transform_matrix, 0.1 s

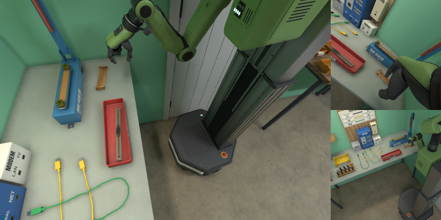R 475 -189 973, 0 -6 -100, 100 -7 0, 24, tips 15 19 124, 15 74 126, 6 43 74, -10 40 66. Base. Camera 506 366 1419, -22 -50 -84, -94 35 4
matrix: 0.068 0.998 -0.003 0.475 0.996 -0.068 -0.056 -0.189 -0.056 0.001 -0.998 0.973; gripper: 0.024; thumb: 0.015 0.019 0.124; index: 0.015 0.074 0.126; middle: 0.006 0.043 0.074; ring: -0.010 0.040 0.066
base: 0.000 0.000 0.000

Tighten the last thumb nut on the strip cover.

done
